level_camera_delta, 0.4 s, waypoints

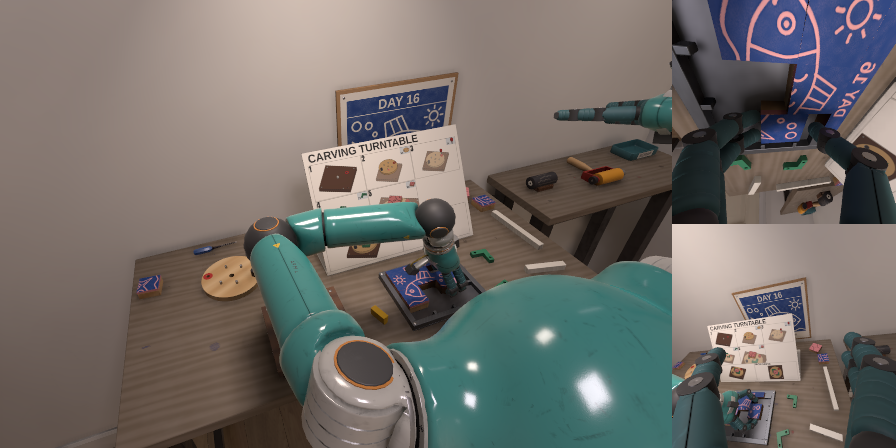R 439 254 644, -47 31 83, 88 17 44, 126, tips 0 -75 146, 12 74 147, -12 74 147. L 226 619 621, 26 92 29, -40 -17 90, 52, tips 0 36 146, 12 -34 147, -12 -34 147. Base. Camera 1471, -2 59 80, 100 4 0

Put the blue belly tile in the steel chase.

R500500500 L493497517511496503501t500500500i500500500m500500500
